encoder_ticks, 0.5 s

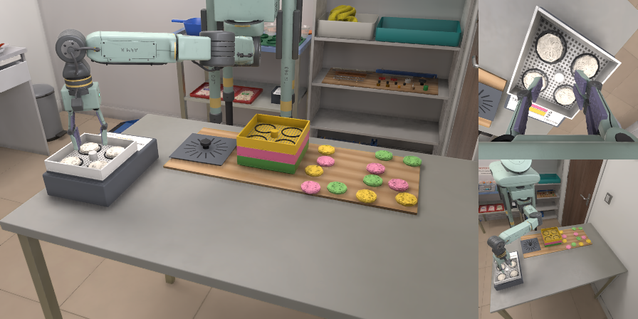R joints -3 106 90 67 76 96 -84, 757 -324 139, 1 0 -100, 33 -94 0, 56. Torso joints 618. Base. Camera 1719 247 656, -86 -16 -49, -17 99 -2
2010,3255,3069,2813,2907,3143,1088,56,618,0,0,2048

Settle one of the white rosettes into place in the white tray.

2015,3251,3054,2773,2919,3167,1375,56,618,0,0,2048
